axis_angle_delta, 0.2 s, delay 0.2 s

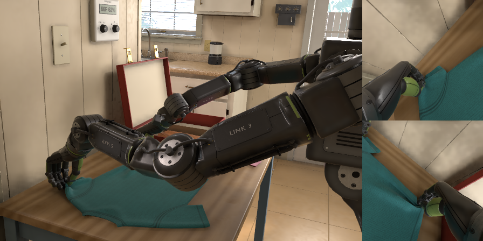R 616 -140 15, 4 0 -100, 100 -1 4, 0, tips 15 55 118, 23 50 124, 3 55 125, -12 49 122, -28 51 110. L 695 137 16, 4 -1 -100, -96 27 -4, 0, tips 15 -52 119, 16 -61 126, 3 -56 124, -12 -52 122, -27 -54 109. Base. Camera 96 837 461, 35 -90 -27, -93 -38 4

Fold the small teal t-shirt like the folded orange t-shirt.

right position: -0.1 -0.1 -0.5; rotation: -0.15 0.96 -0.23 0.5; thumb: 0.6 2.0 -1.3; index: -0.3 -1.8 -0.9; middle: 0.2 -1.2 -0.5; ring: 0.0 0.0 0.0; little: 0.0 -0.1 0.0
left position: 0.0 0.3 -0.7; rotation: 0.61 0.76 0.22 0.7; thumb: 0.5 -2.4 -1.5; index: 0.3 2.6 -1.1; middle: 0.2 1.1 -0.5; ring: 0.0 0.0 0.0; little: 0.0 0.1 0.0
base: 0.0 0.0 0.0
